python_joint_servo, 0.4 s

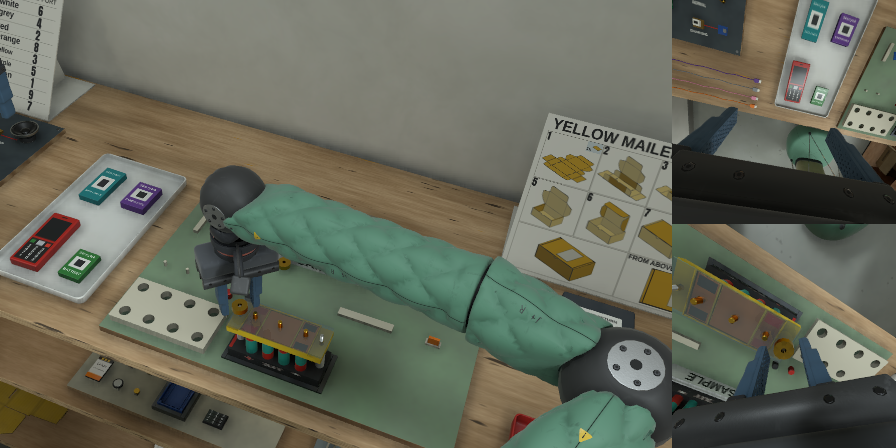R joints 107 30 -98 110 -76 85 37, 681 6 921, 0 0 -100, -67 74 0, 38. L joints 104 62 -75 94 99 -116 35, 748 477 1112, 0 0 -100, 0 -100 0, 110. Torso joints 480. Camera 122 -286 1689, 70 19 -69, 33 -94 7
right.servo_j([1.867, 0.517, -1.712, 1.919, -1.332, 1.491, 0.637])
right.gripper.move(0.038)
left.servo_j([1.807, 1.074, -1.316, 1.636, 1.722, -2.016, 0.611])
left.gripper.move(0.110)
torso.move(0.480)

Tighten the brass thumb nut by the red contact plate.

right.servo_j([1.827, 0.520, -1.667, 1.921, -1.360, 1.528, -0.147])
left.servo_j([1.806, 1.074, -1.317, 1.637, 1.721, -2.015, 0.612])
torso.move(0.481)
